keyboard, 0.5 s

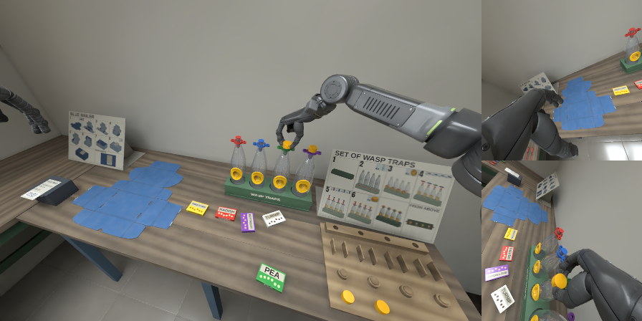R 168 305 515, 0 100 -1, -71 0 71, 24, tips 16 28 124, 24 66 125, 7 67 125, -10 43 56, -22 42 51. L -434 165 290, 0 100 -1, 10 -1 -99, 86, tips 15 4 124, 24 -97 125, 6 -97 126, -10 -40 66, -21 -39 60. Base. Head 0 36. Camera 646, 0 60 80, 100 -1 0

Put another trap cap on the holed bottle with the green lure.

R> d5 s1 x15 L> d5 r2 s2 B 1 2 0.4
